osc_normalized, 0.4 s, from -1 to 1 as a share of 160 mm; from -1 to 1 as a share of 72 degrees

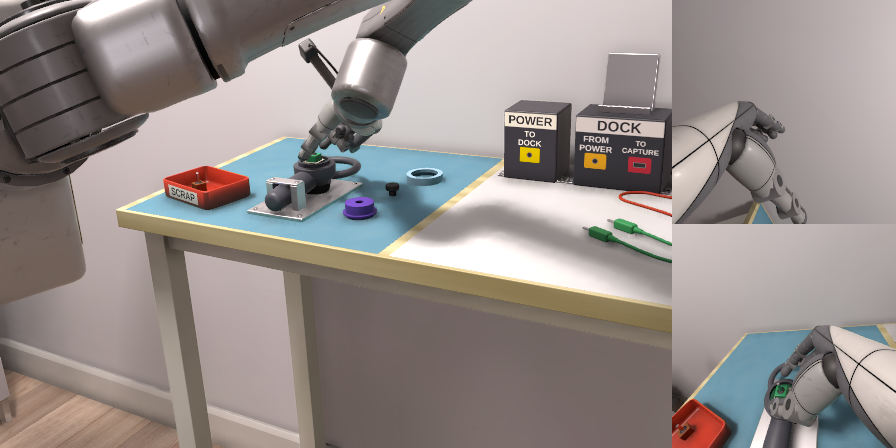R 547 75 874, -23 71 -67, 95 31 0, 22, tips 14 24 134, 16 76 135, 7 47 73, -11 44 67. L 387 531 1107, 84 -54 4, -54 -83 17, 104, tips 9 10 133, 25 -112 135, 6 -113 135, -11 -113 131. Base. Camera -121 -846 1185, 56 75 -36, 78 -62 -7

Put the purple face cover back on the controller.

[0.029, -0.100, 0.079, 0.000, 0.000, 0.000, 0.44, 0.002, 0.015, 0.000, 0.001, 0.010, 0.001, 0.000, -0.003, 0.040, 0.000, 0.002, 0.008, -0.003, -0.001, 0.001, 0.000, 0.000, 0.000, -1.00, 0.000, 0.000, 0.000, 0.000, 0.000, 0.000, 0.000, 0.000, 0.000, 0.000, 0.000, 0.000, 0.000, 0.000, 0.000]
